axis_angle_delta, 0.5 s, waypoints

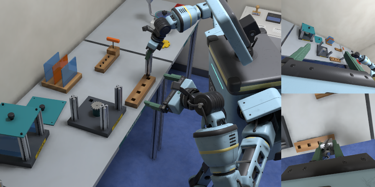R 295 -553 180, 28 -15 -95, -50 -87 -1, 30. L 377 196 530, 61 -74 -29, -63 -68 39, 110. Base. Camera 578 1206 1325, -11 -78 -62, -99 11 3

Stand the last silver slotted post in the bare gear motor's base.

right position: 7.4 3.2 3.0; rotation: -0.41 -0.04 0.91 0.6; gripper: 0.0
left position: 0.0 0.1 0.1; rotation: -0.53 0.00 -0.85 0.2
base: 0.0 0.0 0.0
